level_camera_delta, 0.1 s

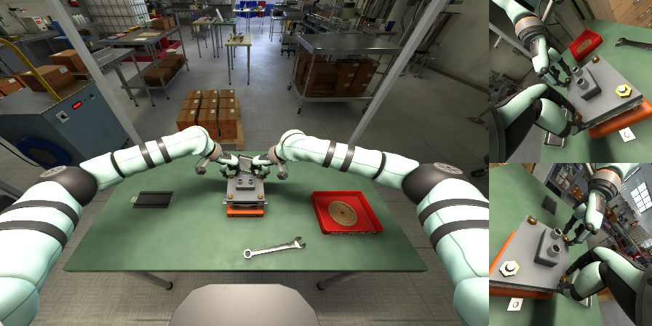R 54 477 386, 1 100 0, -87 1 50, 10, tips 14 24 104, 13 57 105, 6 37 55. L -49 477 388, -1 100 -1, -96 -1 -26, 12, tips 13 -22 104, 13 -57 105, 6 -37 57. Base. Head 0 42. Camera 599, 0 73 69, 100 0 0

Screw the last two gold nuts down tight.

R500501499500456501502t499498501i500500500m500500505 L500501501500458499501t499500500i500500500m499500501 B500500500
